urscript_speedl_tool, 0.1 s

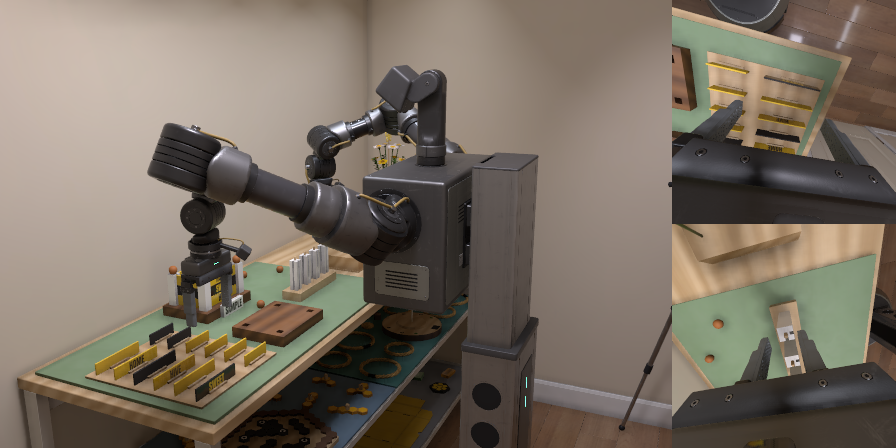R -52 573 2073, 0 100 0, 89 0 -45, 38. L -273 546 1397, 0 100 0, -46 0 -89, 110. Base. Camera 727, 0 25 97, 100 2 0

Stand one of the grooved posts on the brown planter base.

speedl(in_tool([-0.009, 0.013, 0.106, 0.00, 0.00, 0.00]), a=5) # right
rq_move(167) # right
speedl(in_tool([0.000, 0.000, 0.000, 0.00, 0.00, 0.00]), a=5) # left
rq_move(0) # left
set_base([0.000, 0.000, 0.00])
